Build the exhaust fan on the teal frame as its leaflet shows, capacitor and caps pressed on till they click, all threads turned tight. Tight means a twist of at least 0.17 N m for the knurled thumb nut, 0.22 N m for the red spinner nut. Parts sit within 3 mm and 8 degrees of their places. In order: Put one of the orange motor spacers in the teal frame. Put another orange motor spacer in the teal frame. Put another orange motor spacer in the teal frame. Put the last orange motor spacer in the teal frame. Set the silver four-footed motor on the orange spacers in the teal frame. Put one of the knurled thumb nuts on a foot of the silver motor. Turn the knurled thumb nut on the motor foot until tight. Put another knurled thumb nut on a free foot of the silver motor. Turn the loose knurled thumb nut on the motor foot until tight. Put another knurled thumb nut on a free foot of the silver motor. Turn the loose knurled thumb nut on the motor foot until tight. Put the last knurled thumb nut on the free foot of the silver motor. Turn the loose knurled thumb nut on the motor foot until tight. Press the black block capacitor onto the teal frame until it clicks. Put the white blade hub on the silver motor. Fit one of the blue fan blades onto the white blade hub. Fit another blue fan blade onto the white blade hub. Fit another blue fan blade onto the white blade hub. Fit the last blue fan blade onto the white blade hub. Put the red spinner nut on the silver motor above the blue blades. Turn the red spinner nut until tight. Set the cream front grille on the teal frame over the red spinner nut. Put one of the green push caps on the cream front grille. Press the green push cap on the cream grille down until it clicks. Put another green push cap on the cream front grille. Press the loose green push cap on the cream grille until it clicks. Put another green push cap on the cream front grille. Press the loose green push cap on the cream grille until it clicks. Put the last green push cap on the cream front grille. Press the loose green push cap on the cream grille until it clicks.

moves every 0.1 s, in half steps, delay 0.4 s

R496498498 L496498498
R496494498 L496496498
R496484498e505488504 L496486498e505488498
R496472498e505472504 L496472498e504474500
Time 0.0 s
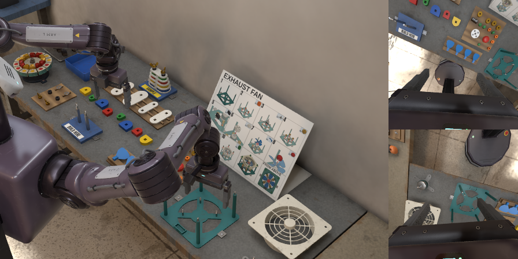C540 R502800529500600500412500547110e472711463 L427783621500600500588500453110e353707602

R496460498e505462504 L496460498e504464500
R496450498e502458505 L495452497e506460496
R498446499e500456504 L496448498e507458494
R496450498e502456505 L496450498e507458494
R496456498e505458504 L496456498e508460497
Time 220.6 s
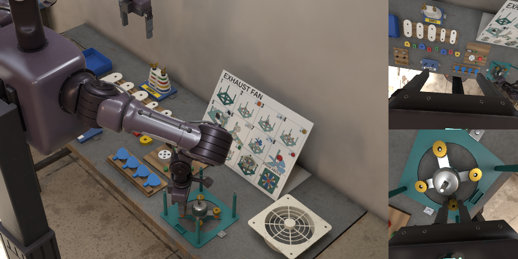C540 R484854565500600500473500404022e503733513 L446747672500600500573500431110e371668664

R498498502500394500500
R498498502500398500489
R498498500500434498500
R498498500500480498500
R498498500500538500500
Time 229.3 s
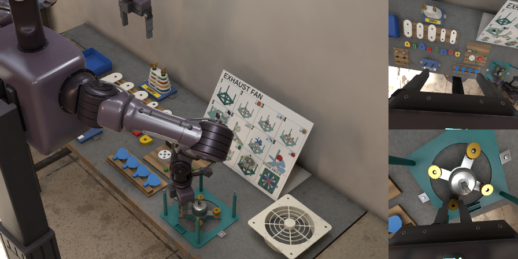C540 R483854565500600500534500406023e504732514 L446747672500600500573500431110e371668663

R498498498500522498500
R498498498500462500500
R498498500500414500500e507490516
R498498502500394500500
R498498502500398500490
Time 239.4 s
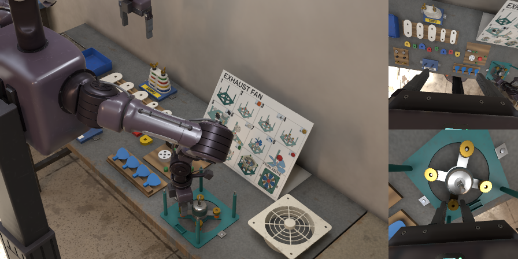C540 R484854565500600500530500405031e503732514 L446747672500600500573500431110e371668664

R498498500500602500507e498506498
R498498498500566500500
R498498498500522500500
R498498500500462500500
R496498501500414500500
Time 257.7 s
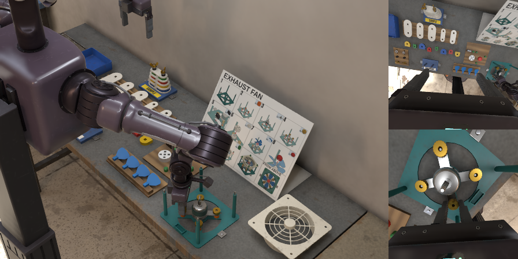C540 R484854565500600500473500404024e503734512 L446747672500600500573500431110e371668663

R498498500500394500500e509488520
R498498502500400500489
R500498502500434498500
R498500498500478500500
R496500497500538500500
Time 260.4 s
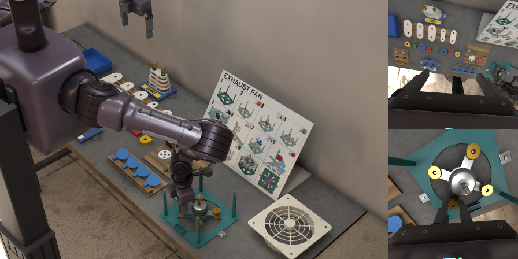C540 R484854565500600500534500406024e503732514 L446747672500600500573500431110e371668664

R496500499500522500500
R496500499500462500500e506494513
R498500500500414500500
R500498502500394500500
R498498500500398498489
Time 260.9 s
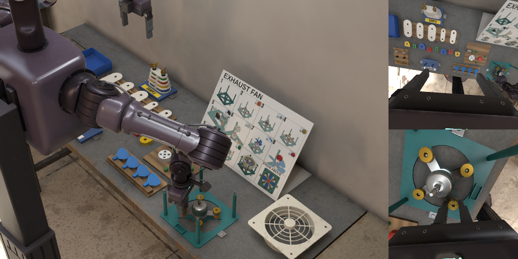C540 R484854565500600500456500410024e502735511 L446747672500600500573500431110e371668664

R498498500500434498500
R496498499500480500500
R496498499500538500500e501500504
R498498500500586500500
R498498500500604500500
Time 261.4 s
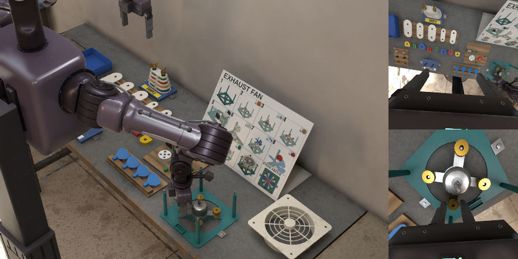C540 R484854565500600500524500403031e503733513 L446747672500600500573500431110e371668664

R498498500500602500507
R498498500500566500500
R498498500500520500500
R498498500500462500500e506494513
R498498500500422500489
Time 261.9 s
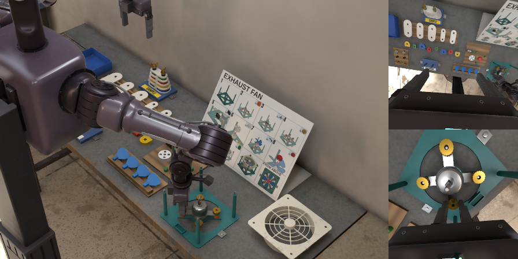C540 R484854565500600500483500402024e503734512 L446747672500600500573500431110e371668664

R498498502500438500500
R496498499500480500500
R496498497500536498500
R496498499500578498507
R496498499500564500500
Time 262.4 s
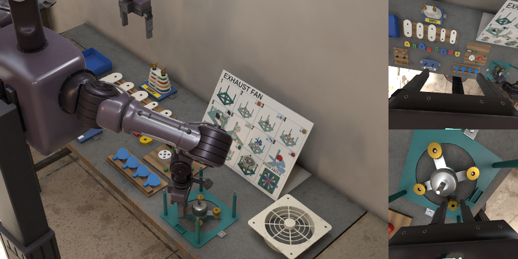C540 R484854565500600500483500401031e503733512 L446747672500600500573500431110e371668663

R496498499500522500500
R496498499500462500500
R496498499500414500500e505492515
R498498500500394500500
R500498500500398500469
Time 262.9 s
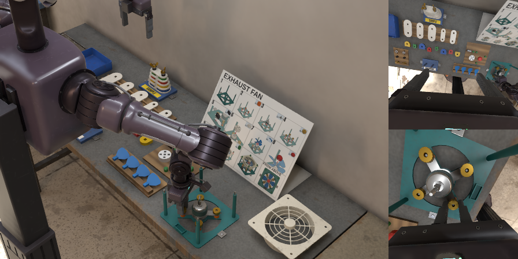C540 R484854565500600500456501410023e502735511 L446747672500600500573500431110e371668663

R498500500500434500500
R498500500500472500500
hold
hold
R498498500500500498500
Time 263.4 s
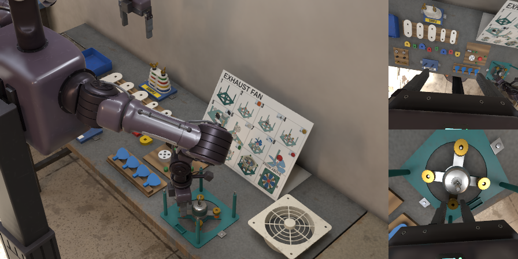C540 R484854565500600500524500403031e503733513 L446747672500600500573500431110e371668664

hold
hold
R498498500500520500500
R498498500500538500500e501500504
R498498500500544500500
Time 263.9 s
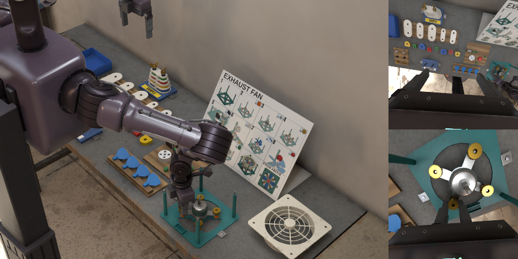C540 R483854565500600500537500407022e503733513 L446747672500600500573500431110e371668664

R498498500500546500500
R498498500500546500500
R498498500500546500500
R498498500500544500500
R498498500500544500500
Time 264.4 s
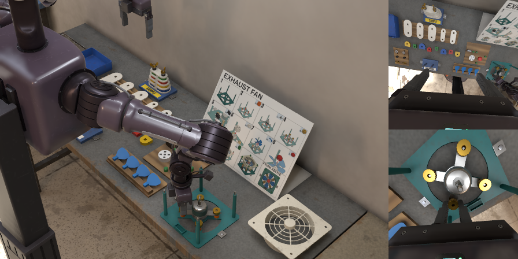C540 R483854565500600500515500401022e503733513 L446747672500600500573500431110e371668664

R498498500500546500500
R498498500500492500500
hold
hold
hold
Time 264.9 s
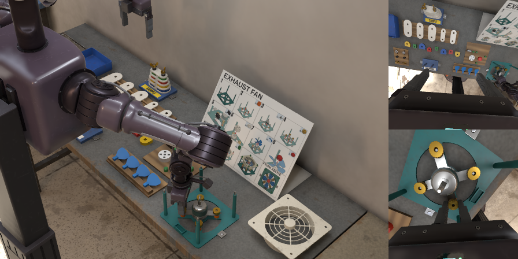C540 R484854565500600500473500404022e502734512 L446747672500600500573500431110e371668664

hold
R496498499500498500510
R496498499500498500509
hold
hold
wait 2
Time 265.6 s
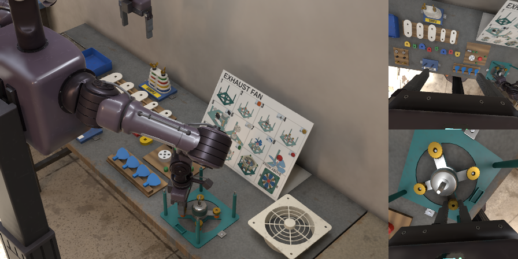C540 R484854565500600500475500403022e502734511 L446747672500600500573500431110e371668664

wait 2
R498498500500472498500
R498498500500442498500
R498498502500432500500
R498498502500434500500e507492519
R498500500500456500500
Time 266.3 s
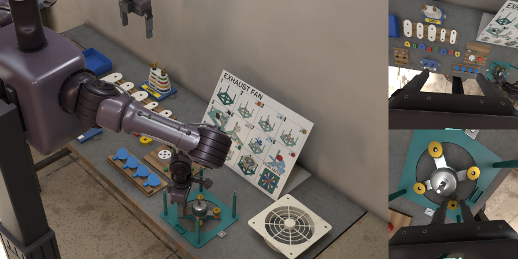C540 R483854565500600500476500403031e502734511 L446747672500600500573500431110e371668664

R498498500500480500500
hold
hold
R496498499500500498469
hold
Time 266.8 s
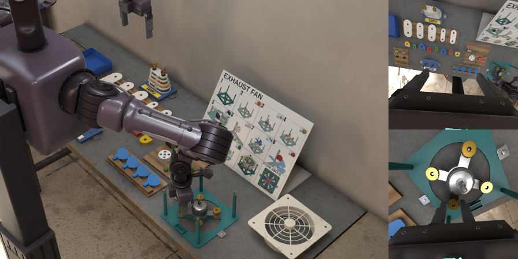C540 R484854565500600500529500404031e503733514 L446747672500600500573500431110e371668664

R498498500
hold
hold
hold
hold
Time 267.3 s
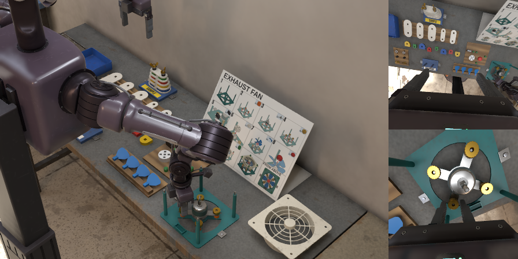C540 R483854565500600500531500405031e503733513 L446747672500600500573500431110e371668664

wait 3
R500498502
hold
hold
R500498502500520500500
R500498502500540500500
R500498502500554500500
R498498502500560500500
R496498501500560500500
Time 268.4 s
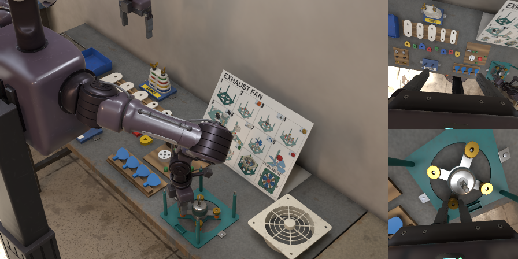C540 R483854565500600500530500405023e503733514 L446747672500600500573500431110e371668664

R496498501500558500500
R496498501502550500500
R496498501502538498500
R496498501500526500500
R496498501500518500500
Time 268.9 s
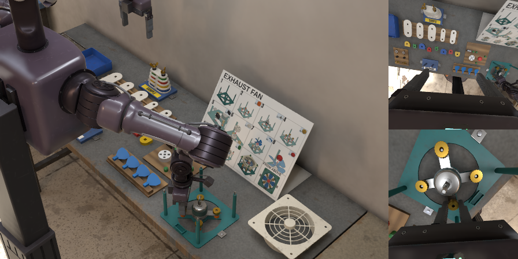C540 R484854565500600500479500402023e503734512 L446747672500600500573500431110e371668664

hold
hold
R496498501500504500512
hold
hold
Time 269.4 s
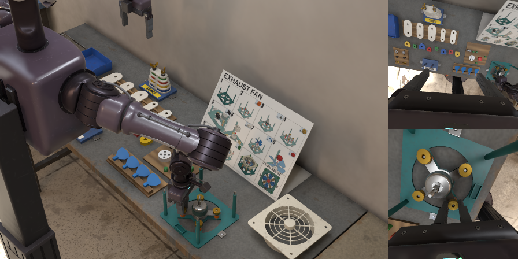C540 R484854565500600500455500411022e502735511 L446747672500600500573500431110e371668664

hold
R496498501
hold
hold
hold
hold
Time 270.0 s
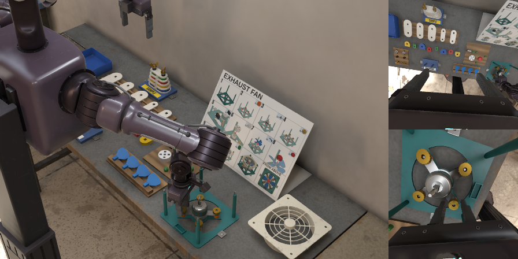C540 R484854566500600500454500411034e502735511 L446747672500600500573500431110e371668664

hold
hold
R496498499
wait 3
R498484498
R497468504
R493458527500504500500e507490517
R488456557502508500489e513496543
R483470588500512500500e517512576
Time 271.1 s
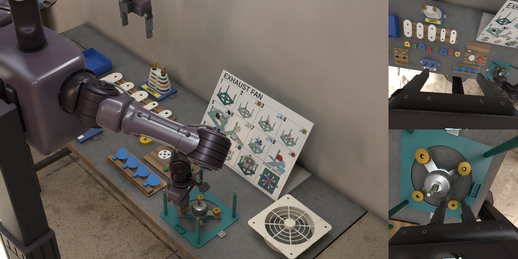C540 R483854565500600500453500412034e502735511 L446747672500600500573500431110e371668664

R479486610500516500500e514524606
R479494620500518500500
R479496620500518500500
R478498616500518500500
R478498616500518500500
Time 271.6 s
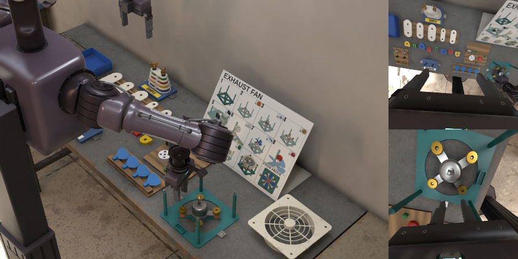C540 R482844577500600500448500414034e504734518 L446747672500600500573500431110e371668664

R478496616500518498500
R477496618500518498500
R479498620500518500500e451508609
R480500616502516500500e443502606
R482506602502514498500e435510592
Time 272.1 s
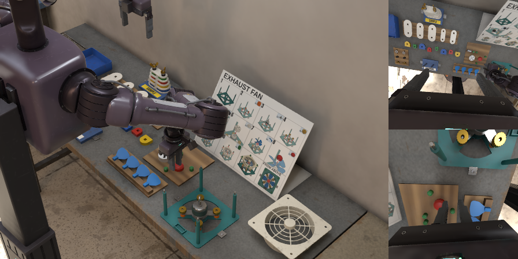C540 R477844610500600500434500425023e502741549 L446747672500600500573500431110e371667664

R486512583500512498500e434510574
R491518551500508500500
R496520522502504500500
R499514504
hold
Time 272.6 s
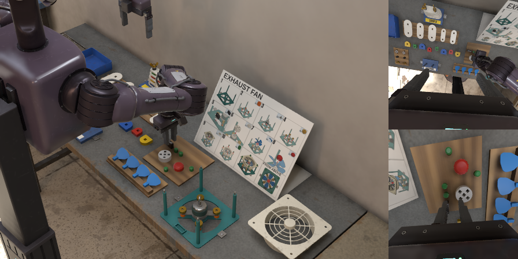C540 R471845642500600500423500436023e488744577 L446747673500600500573500431110e371667664

hold
hold
hold
hold
hold
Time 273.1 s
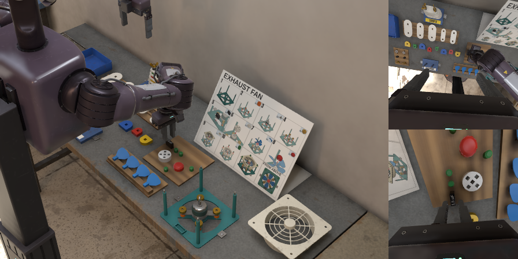C540 R470849650500600500421500439023e481747584 L446747672500600500573500431110e371667664

R501498496
hold
hold
hold
R500514498500502500500
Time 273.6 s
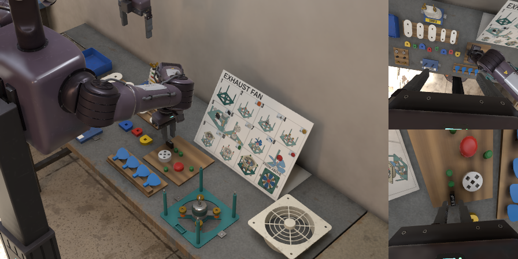C540 R470849650500600500421500439023e481747584 L446747673500600500573500431110e371667664

R500530498
R499530496
R499522496
R500514498
R498508498
R499504496
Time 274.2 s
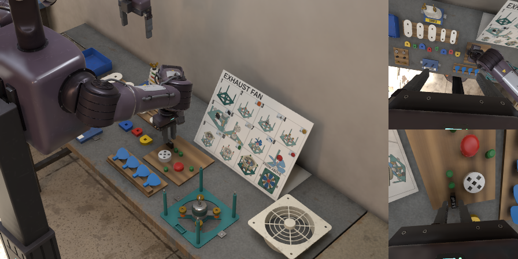C540 R470852650500600500420500440023e479748584 L446747672500600500573500431110e371668664

R499500496
hold
R498498498500500500477
hold
hold
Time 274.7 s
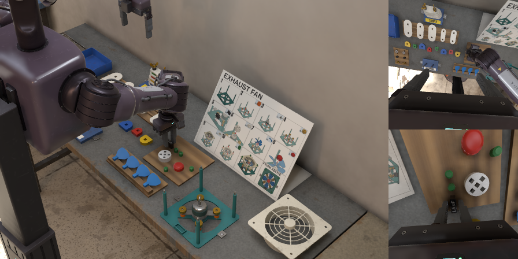C540 R470856650500600500420500440023e477750585 L446747672500600500573500431110e371667664

hold
hold
hold
hold
hold
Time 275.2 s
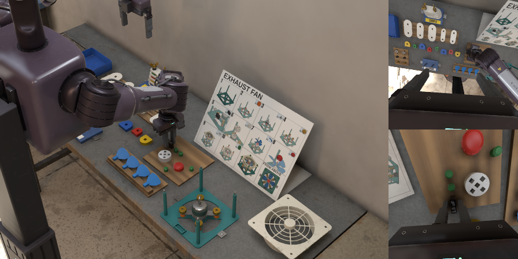C540 R470856650500600500420500440014e477750585 L446747673500600500573500431110e371667664

R499482496
R501466492
R506452477
R514446454
R526456423500498500500
R532474396
R532488384500498500500e561484405
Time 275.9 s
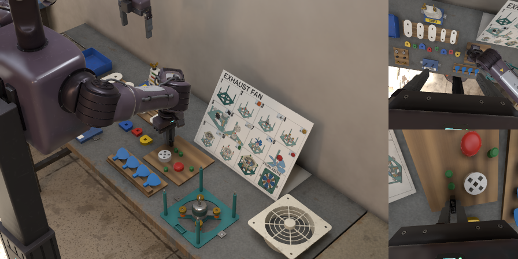C540 R470853649500600500420500440012e479749584 L446747673500600500573500431110e371667664

R529496379500496500500
R521500380
R515500381498498502500
R508500382498498502500
R503500381500496500500
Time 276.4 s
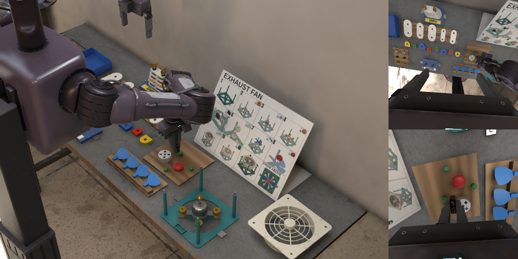C540 R478844628501600501421501439012e497744563 L446747672500600500573500431110e371668664

R499500380500496500500
R499500380e497472400
R499500380500498500500
R496500382500496500500
R496508384
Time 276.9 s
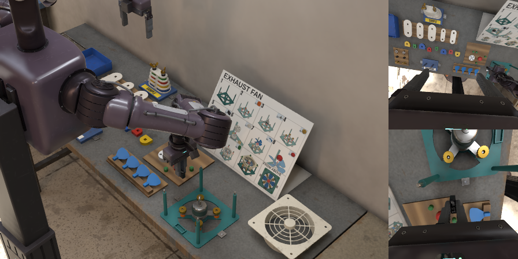C540 R482844595500600500423500437012e504740533 L446747672500600500573500431110e371668664

R498518394500498500500
R498530420
R498538455
R497534481
R499524496
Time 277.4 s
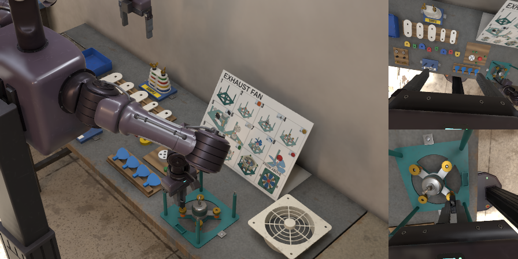C540 R482845562500600500424500434012e500731503 L446747672500600500573500431110e371668664

R498512502
hold
hold
R496498497
hold
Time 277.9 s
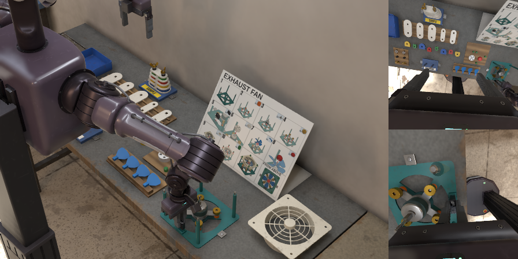C540 R482853550500600500425500434012e497731497 L446747672500600500573500431110e371668664

hold
R498498502
R497498504
hold
hold
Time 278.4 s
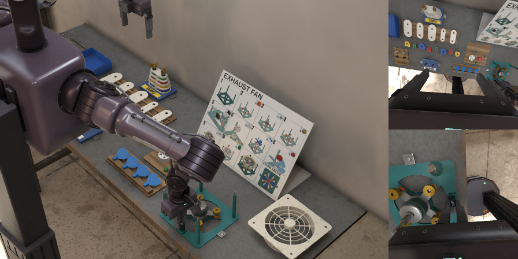C540 R482854550500600500425500434012e497731497 L446747672500600500573500431110e371668664

hold
R496502499
R496506499
R498508500
R498508500
R496504499
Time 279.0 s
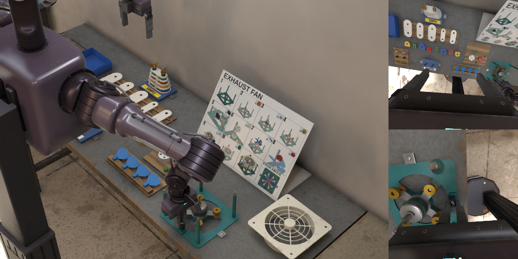C540 R482854550500600500425500434012e497731497 L446747672500600500573500431110e371668664

R496502499
hold
R498500498
hold
R500500500
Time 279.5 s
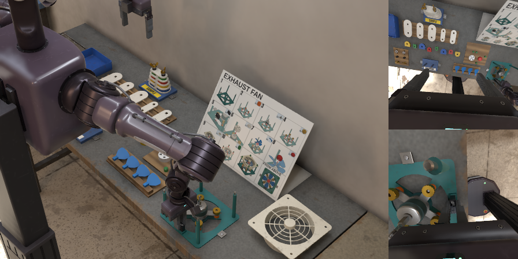C540 R481856550500600500425500434012e497732498 L446747672500600500573500431110e371668664

hold
R498502502
hold
R496500501
R496502499
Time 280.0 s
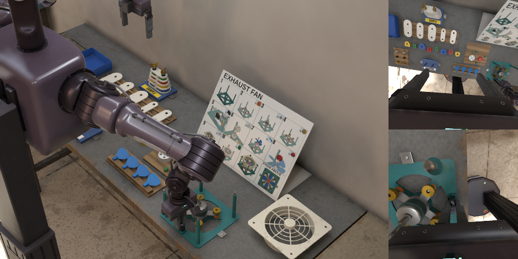C540 R481856550499600500425500434012e497732498 L446747672500600500573500431110e371668664

hold
R498502500
hold
hold
R498506500
R498510500
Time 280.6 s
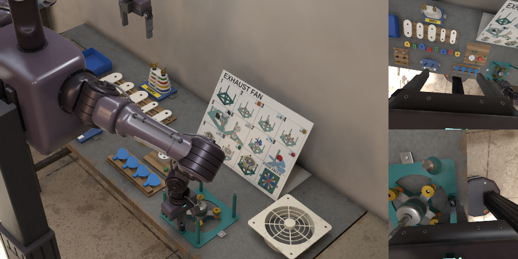C540 R481856550500600500425500434012e497732498 L446747672500600500573500431110e371668664

R498512500
R498516500
R498516500
R498516500
hold
hold
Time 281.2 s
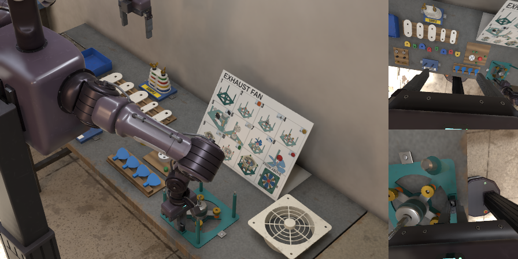C540 R481856550500600500425500434012e497733499 L446747672500600500573500431110e371668664

R498508500
R498504500
R498500500
R498496500
hold
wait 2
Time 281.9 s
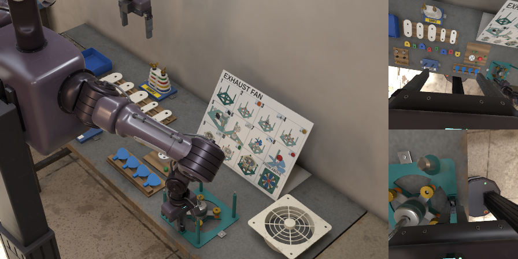C540 R481857550500600500425500434012e497733499 L446747672500600500573500431110e371668664

hold
hold
R498498500
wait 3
R498498500500500500510
hold
hold
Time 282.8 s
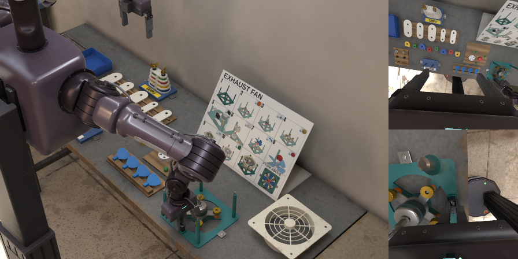C540 R481857550500600500425500434012e497733499 L446747672500600500573500431110e371668664

hold
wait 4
R496484499
R498464502500498498500
R499444508
R498430522500494500538
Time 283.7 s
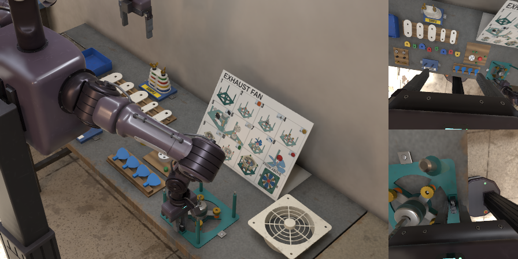C540 R482857550500600500425500434022e497733499 L446747672500600500573500431110e371668664

R501436555498484500500
R503450588498476500500
R501472610500472500500
R497490619500470500500e535530612
R489498620500468500500e527530623
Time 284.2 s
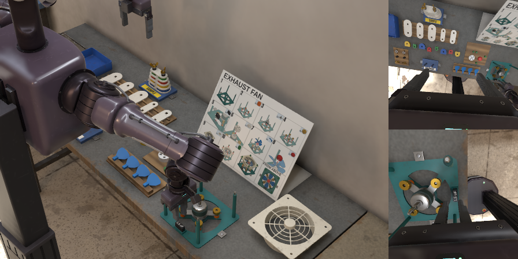C540 R482844554500600500428500431022e496729495 L446747672500600500573500431110e371668664

R480498614500468500500e515526622
R470498613500468500500
R464498612500468498500
R462498611500468498500
R462498613500468500500
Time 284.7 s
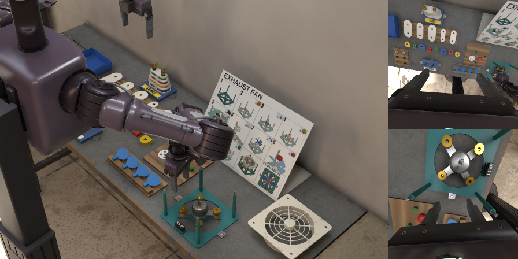C540 R481840585500600500450500414060e504735520 L447747673500600500573500431110e371668664

R462504611500470500500
R463512605500470500500
R469528586502476500500e454512589
R478542559502482498500
R487542528
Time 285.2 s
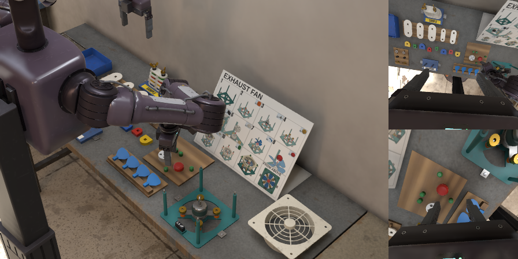C540 R472840616500600499478499402060e502741552 L446747672500600500573500431110e371667664

R495532507
R500518500502500500500
hold
hold
hold
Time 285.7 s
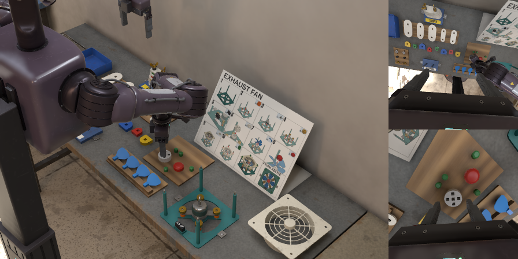C540 R466849634500600499495499400060e491745572 L446747673500600500573500431110e371667664

hold
hold
R499498496
hold
R501498496
hold
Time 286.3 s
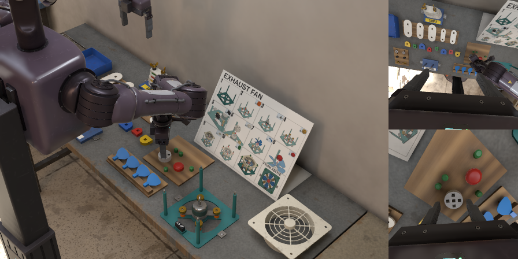C540 R466850634500600500495500400060e490746573 L446747672500600500573500431110e371667664

hold
hold
R498514498
R498528498
R498528498
R498520498
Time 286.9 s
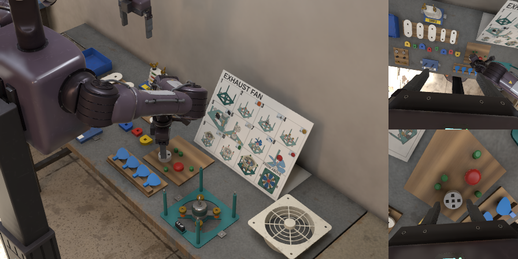C540 R466850633500600500495500400060e490746572 L446747672500600500573500431110e371667664

R498512498
R500508498
hold
hold
R498498498500500500474
